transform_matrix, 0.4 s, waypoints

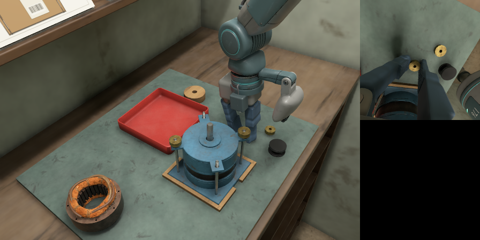R 430 -357 24, -13 5 -99, -91 38 14, 23. Camera 412 180 545, 25 -71 -66, -96 -28 -6
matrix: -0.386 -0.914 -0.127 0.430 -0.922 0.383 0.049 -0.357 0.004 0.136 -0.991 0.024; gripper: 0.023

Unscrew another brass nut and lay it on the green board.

matrix: -0.386 -0.914 -0.127 0.429 -0.922 0.383 0.049 -0.356 0.004 0.136 -0.991 0.023; gripper: 0.038
